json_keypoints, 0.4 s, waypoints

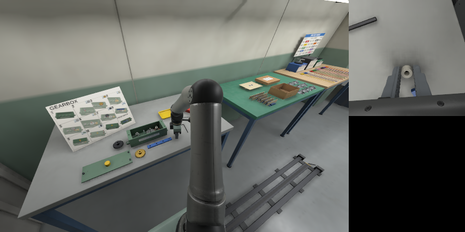R 524 -162 15, 0 0 -100, -92 39 0, 21. Base. Camera 9 112 651, 70 -35 -62, -45 -90 0
{"arm": {"points": [524.3, -162.1, 135.0, 542.8, -170.1, 15.0, 505.3, -154.4, 15.0]}, "base": [0.0, 0.0, 0.000]}

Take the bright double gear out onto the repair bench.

{"arm": {"points": [524.0, -161.9, 144.1, 547.1, -171.9, 24.2, 501.1, -152.6, 24.1]}}
